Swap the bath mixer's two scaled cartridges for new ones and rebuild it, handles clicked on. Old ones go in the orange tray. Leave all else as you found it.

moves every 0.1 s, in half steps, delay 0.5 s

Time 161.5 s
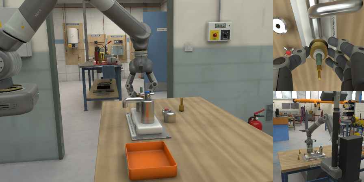C511 R503558527500600500400500501038t500469676i530531678m500530680r470531678e430438486

Rt500478499m500514500
Rt500491500m500507499
Rt500503501m500499499
Rt500508501m500496499
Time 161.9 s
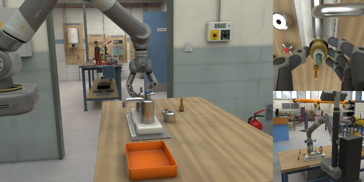C511 R503558527499600500400499496038t500469676i530531678m500530680r470531678e430438485

Rt500508501m500496499
Rt500505500
hold
hold
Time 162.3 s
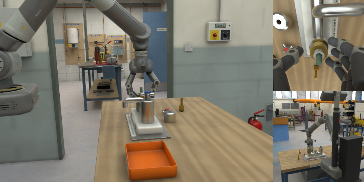C511 R503558527500600500400500496070t500450675i530531678m500543680r470531678e430438485

R500500500500546500500t500501500
R500500500500590500500
R500500502500602500500
R500500500500604500500
R500500498500604500500
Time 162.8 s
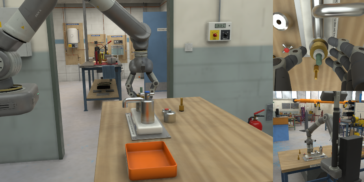C511 R503558527500600500400500496058t500458676i530531678m500539679r470531678e430438485

R500500498500604500500
R500500500500604500500
R500500500498602500500
R500500500498602500500
